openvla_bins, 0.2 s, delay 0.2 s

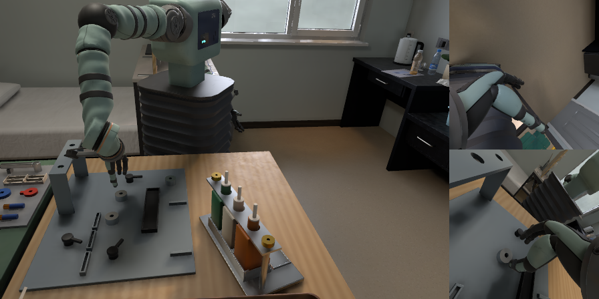R -295 77 900, -4 88 48, 3 -47 88, 46, tips 13 10 104, 20 69 105, 5 69 105. L 84 -137 1647, 52 51 -69, -13 -75 -65, 81, tips 13 10 103, 18 -89 104, 3 -90 105. Base. Camera 1469, 4 -88 -47

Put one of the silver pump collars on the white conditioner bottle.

127 136 132 129 128 128 145 128 128 128 128 128 128 128 128 128 128 128 128 128 128 128 255 128 128 128 128 128 128 128 128 128 128 128 128
